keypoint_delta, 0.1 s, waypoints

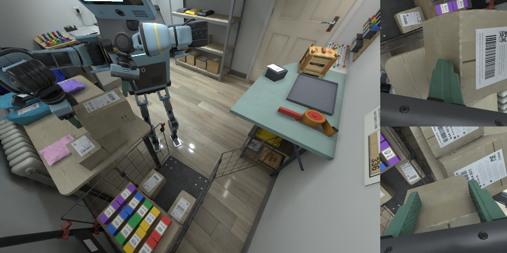R -476 395 372, -17 98 12, -62 -20 76, 66. L -312 383 519, -21 86 -46, -85 -39 -36, 0. Base. Camera 1490, -1 77 64, 100 2 0

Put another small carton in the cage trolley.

R504498504497499502502501495 L498498500493495497501499499 B511514521
